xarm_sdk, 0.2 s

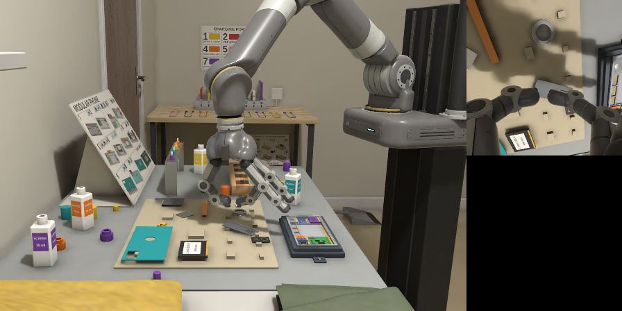R 611 243 55, -6 3 -100, -87 49 7, 10, tips 0 -19 157, 30 123 158, 0 15 158, -30 120 162. Camera 914 1213 407, -29 -93 -23, -96 29 2
arm.set_servo_cartesian([611.4, 243.0, 55.3, 176.3, 0.0, -119.2])
arm.set_gripper_position(56)
arm.move_thumb(0.0, -18.8, 157.0)
arm.move_index(30.3, 122.8, 158.1)
arm.move_middle(0.0, 14.6, 158.5)
arm.move_ring(-30.3, 119.5, 161.6)

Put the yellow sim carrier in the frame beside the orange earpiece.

arm.set_servo_cartesian([674.1, 228.1, 52.3, 175.6, 0.1, -125.7])
arm.set_gripper_position(75)
arm.move_thumb(0.0, -19.3, 157.8)
arm.move_index(30.3, 124.0, 157.4)
arm.move_middle(0.0, 17.4, 160.3)
arm.move_ring(-30.3, 122.8, 158.4)
